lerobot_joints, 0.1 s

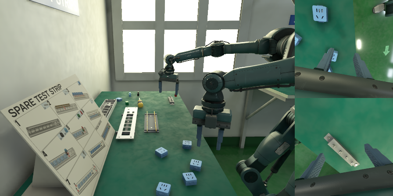R joints 85 40 -99 47 -85 78 -53, 593 -405 71, 1 -1 -100, 86 -50 1, 100. L joints 91 37 -107 76 -85 74 -74, 548 238 71, 0 -1 -100, -92 38 -1, 50. Torso joints 387. Base. Camera 765 788 402, -3 -95 -30, -100 3 0
{"right_j1.pos": 84.7, "right_j2.pos": 40.5, "right_j3.pos": -98.6, "right_j4.pos": 47.0, "right_j5.pos": -85.4, "right_j6.pos": 78.3, "right_j7.pos": -53.3, "right_grip.pos": 91, "left_j1.pos": 90.8, "left_j2.pos": 37.2, "left_j3.pos": -107.2, "left_j4.pos": 76.0, "left_j5.pos": -85.0, "left_j6.pos": 73.7, "left_j7.pos": -74.4, "left_grip.pos": 45, "t1.pos": 386.8, "forward.pos": 0.0, "left.pos": 0.0, "turn_left.pos": 0.0}

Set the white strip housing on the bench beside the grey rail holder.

{"right_j1.pos": 84.8, "right_j2.pos": 40.5, "right_j3.pos": -98.6, "right_j4.pos": 47.1, "right_j5.pos": -85.4, "right_j6.pos": 78.3, "right_j7.pos": -53.3, "right_grip.pos": 91, "left_j1.pos": 90.8, "left_j2.pos": 37.2, "left_j3.pos": -107.2, "left_j4.pos": 76.0, "left_j5.pos": -85.0, "left_j6.pos": 73.7, "left_j7.pos": -74.4, "left_grip.pos": 45, "t1.pos": 386.8, "forward.pos": 34.5, "left.pos": -28.0, "turn_left.pos": 4.4}
